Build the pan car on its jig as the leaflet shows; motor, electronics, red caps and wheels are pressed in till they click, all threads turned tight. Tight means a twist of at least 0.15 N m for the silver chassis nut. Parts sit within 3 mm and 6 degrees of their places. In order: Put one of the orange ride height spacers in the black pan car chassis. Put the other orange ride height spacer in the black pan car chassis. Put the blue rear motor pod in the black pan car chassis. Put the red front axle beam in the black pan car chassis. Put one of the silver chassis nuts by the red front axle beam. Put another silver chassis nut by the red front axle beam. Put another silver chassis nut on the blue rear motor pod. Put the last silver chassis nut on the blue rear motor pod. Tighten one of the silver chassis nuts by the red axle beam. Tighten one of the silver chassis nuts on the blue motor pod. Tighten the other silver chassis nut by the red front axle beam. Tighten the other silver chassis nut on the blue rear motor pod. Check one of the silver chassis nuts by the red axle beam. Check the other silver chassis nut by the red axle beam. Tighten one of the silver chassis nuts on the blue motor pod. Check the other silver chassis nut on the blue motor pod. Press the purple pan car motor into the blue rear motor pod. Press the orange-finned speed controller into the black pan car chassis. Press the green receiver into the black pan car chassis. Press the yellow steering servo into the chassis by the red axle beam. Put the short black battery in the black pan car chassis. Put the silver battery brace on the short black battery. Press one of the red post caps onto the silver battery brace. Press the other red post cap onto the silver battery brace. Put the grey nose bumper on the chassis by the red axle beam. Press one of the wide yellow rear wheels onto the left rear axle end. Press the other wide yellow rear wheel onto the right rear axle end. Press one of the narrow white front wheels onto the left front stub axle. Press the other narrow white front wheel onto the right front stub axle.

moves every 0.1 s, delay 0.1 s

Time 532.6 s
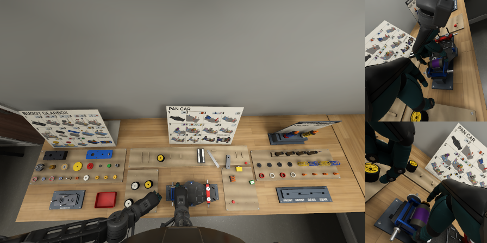C569 R497709221502600501495499600051t515502625i515592625m507543574r490540566e576635159 L464697215499600499418499443017t515476624i515430625m506457574r490460566e365604197 E500569

Rt500504500i500495500
hold
Ri500495500
Rt500503500i500495500
Rt500503500i500495500
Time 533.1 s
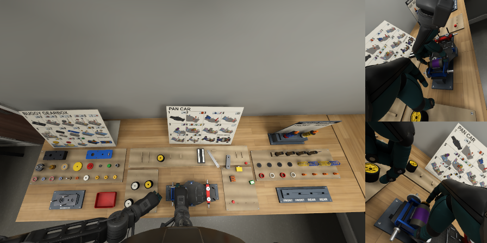C569 R497709221502600501495499600045t515505625i515586625m507543574r490540566e576634159 L464697215499600499418499443017t515476624i515430625m506457574r490460566e365604197 E500569

Rt500503500i500495500
Rt500503500i500501500
Ri500496500
Rt500512499i501486499m500500498r500501498
Rt501520498i502477497m500500497r500500497
Rt501522498i502476497m500500497r500500497
Rt501524497i502475496m500500497r500500497
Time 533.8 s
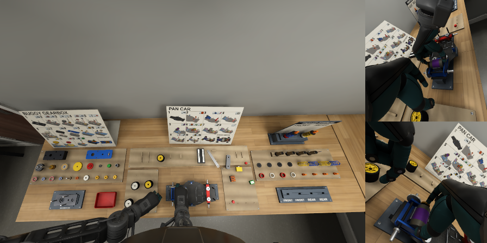C569 R497709221502600501495499600040t515509624i515583625m507544572r490540564e576635159 L464697215499600499418499443017t515476624i515430625m506457574r490460566e365604197 E500569

R500500499m500500497r500500497
Rm500500497r500500497
Rm500500497r500500497
hold
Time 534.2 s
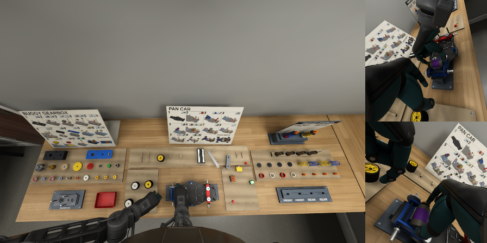C569 R497709221502600501495499600039t515509624i514583625m507544568r490540560e576634159 L464697215499600499418499443017t515476624i515430625m506457574r490460566e365604197 E500569

R500498499i503475496m500500497r500501497
R500496499
hold
Rm500501498r500501499
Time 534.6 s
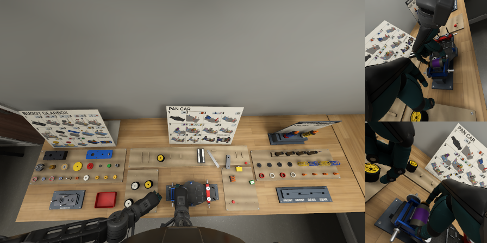C569 R497708221502600501495499600039t515509624i515583625m507544565r490541557e576634159 L464697215499600499418499443017t515476624i515430625m506457574r490460566e365604197 E500569

hold
hold
R500500501t501512499i501487499
R500502501t501500500i500500501m500499501
Rt500498500i500502500
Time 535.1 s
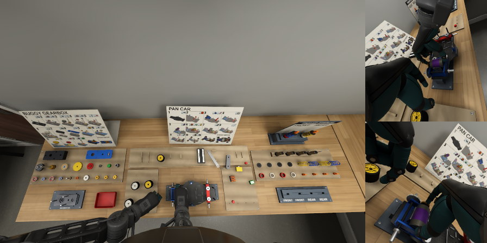C569 R497709221502600501495499600041t515508624i516583626m507545563r490542556e576634159 L464697215499600499418499443017t515476624i515430625m506457574r490460566e365604197 E500569

R500499500t500496500i500504500
R500495499t500494500i500508499m500500503r500499503
R500490498m500500506r500499505
R500485498t500498500i500504500m500500506r500498506
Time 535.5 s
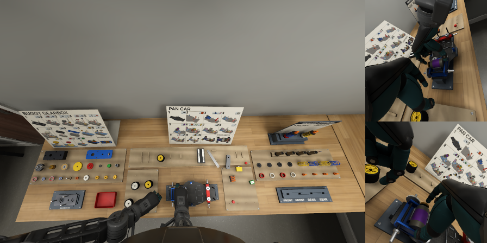C569 R497707221501600501495499600049t515503624i515590625m507544566r490542558e576634158 L464697215499600499418499443017t515476624i515430625m506457574r490460566e365604197 E500569

R500484499m500500506r500499506e503499498
R500490500m500500504r500499505
Rm500500503r500500503
hold
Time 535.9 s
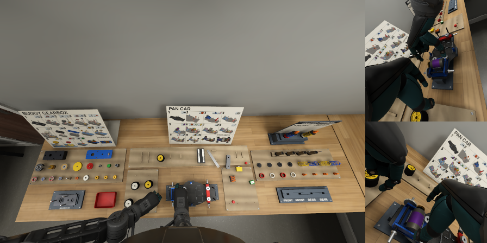C569 R496700222501600501495499600051t515502624i515592626m507543573r490540565e576631158 L463695216499600500418499443017t515476624i515430625m506457574r490460566e364602199 E500569

hold
hold
R513501503t500505500i499496500
R528502506
R544504509500499500500t500505500i500496500
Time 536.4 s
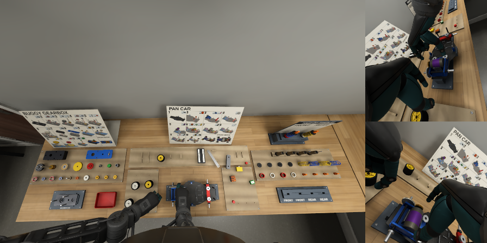C569 R497700222502600501495499600049t515503624i515591626m507543574r490540566e578631158 L463695216499600499418499443017t515476624i515430625m506457574r490460566e364602199 E500569

R551505511500498500500
R556506513t501510500i501490500m500500499r500500499e550484513
R558506514500498500500t500503500i500496500m499500500r500500501e551481516
R559506514t500498500i500501500m500500501r500500501e551477518
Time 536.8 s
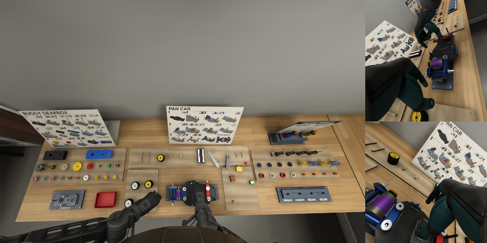C569 R521703227501600500493500600036t515512625i515582626m507543573r490540565e595626161 L463695216499600499418499443017t515476624i515430625m506457574r490460566e364602199 E500569

R559505513500499500500m500500501e548474519
R559505512500499500500e546469521
R559506513499498500500e542468523
R559507513e538466525
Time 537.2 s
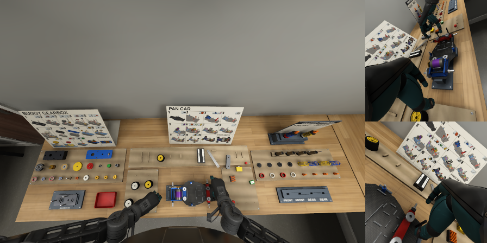C569 R546705233501600500491500600042t515508625i515585626m506543574r490540566e616615169 L463695216499600499418499443017t515476624i515430625m506457574r490460566e364602199 E500569

R557507513500499499500e533467525
R554509512500499499500e526470524
R548512510500498500500
R537512508
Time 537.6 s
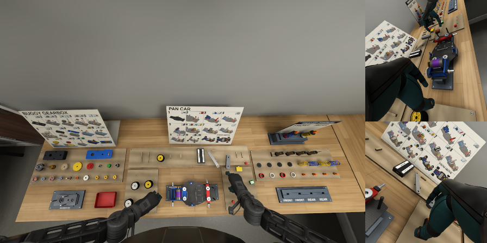C569 R571710238501600499489501599042t515508625i515585626m506543574r490540566e632603179 L464697215499600499418499443017t515476624i515430625m506457574r490460566e365604197 E500569

R526511505
R513507503
hold
hold
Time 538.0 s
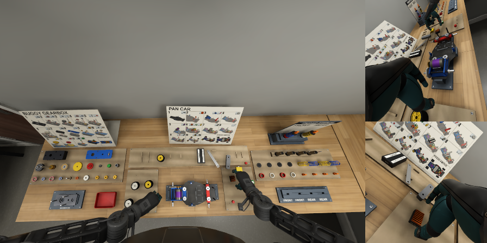C569 R580713240501600499488501599042t515508625i515585626m506543574r490540566e635599182 L464697215499600499418499443017t515476624i515430625m506457574r490460566e365604197 E500569

hold
hold
R499508499t500505500i500496500
R498516499
R498518499t500505500i500496500
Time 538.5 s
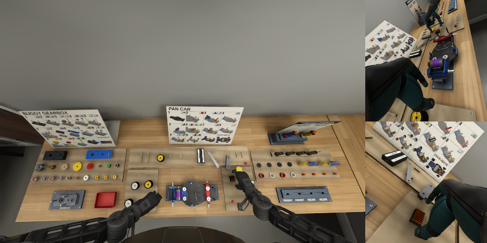C569 R580715239501600499488501599039t515510625i515583626m506543574r490540566e634600181 L464697215499600499418499443017t515476624i515430625m506457574r490460566e365604197 E500569

R499515500t500504500i500495500
R500509500500500499500i500495500
Rt500503500i500495500
Rt500503500i500495500
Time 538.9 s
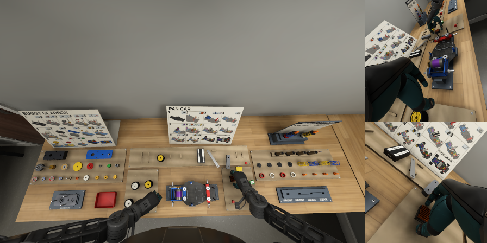C569 R580721239502600499488501599031t515515625i515578626m506543574r490540566e631605179 L464697215499600499418499443017t515476624i515430625m506457574r490460566e365604197 E500569

Rt500504500i500495500
Rt500504500i500494500
Rt500504500i500494500
Rt500505500i500494500
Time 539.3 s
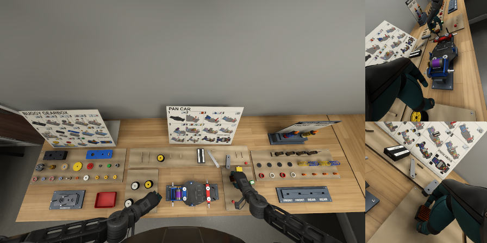C569 R580721239502600499488501599024t515519625i515571626m506543574r490540566e631605179 L464697215499600499418499443017t515476624i515430625m506457574r490460566e365604197 E500569

Rt500505500i500494500
Rt500505500i500494500
Rt500503499i500496499
Rt501507498i501492497m500500498r500500498
Rt501511498i502489497m500500497r500500497
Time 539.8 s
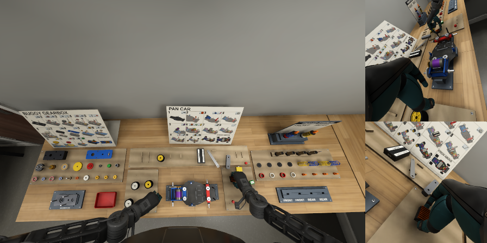C569 R580721239502600499488501599018t515522625i515567626m506543574r490540566e631605179 L464697215499600499418499443017t515476624i515430625m506457574r490460566e365604197 E500569

Rt501511498i501490497m500500497r500500497
Rm500500497r500500497
Rm500500497r500500497
Rm500500497r500500497
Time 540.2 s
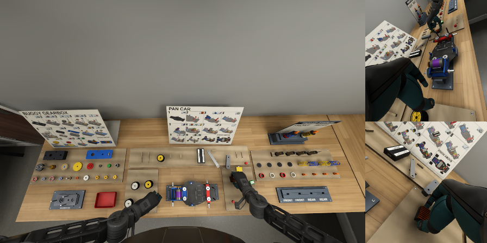C569 R580721239502600499488501599017t515522624i515566625m506544571r490540563e631605179 L464697215499600499418499443017t515476624i515430625m506457574r490460566e365604197 E500569

hold
R500498500m500500497r500501497
R500487500
R499473499t500511498m500500497r500501497
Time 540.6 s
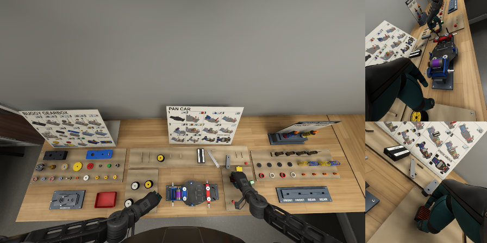C569 R580720239502600499488501599018t515522624i515566625m507544567r490540559e631605179 L464697215499600499418499443017t515476624i515430625m506457574r490460566e365604197 E500569

R495460497e519470519
R487453495m500501498r500501498e520468528
R473459488500501500500e510483516
R460472481500502501500
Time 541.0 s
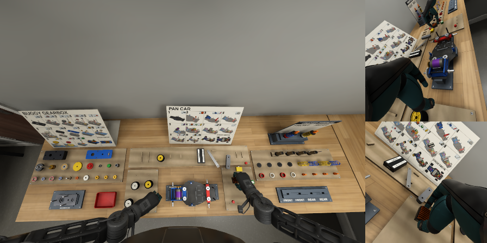C569 R576703239502600500488501599018t515522624i515566625m507544564r490542556e637592187 L463695216499600499418499443017t515476624i515430625m506457574r490460566e364602199 E500569

R450486475499503501500
R447495475
R446499475500502500500
R446500474500503500500
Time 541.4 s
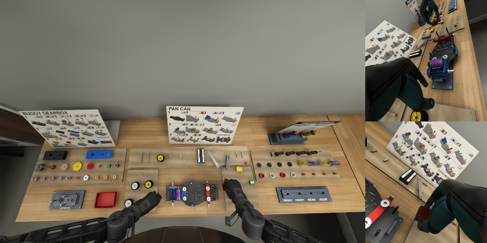C569 R558698229502600499491501600018t514523624i515566625m507545564r490542556e631601177 L464697215499600499418499443017t515476624i515430625m506457574r490460566e365604197 E500569

R447501474500503500500
R449505475500502500500
R458516480500502501500e461524480
R469527485e468522490
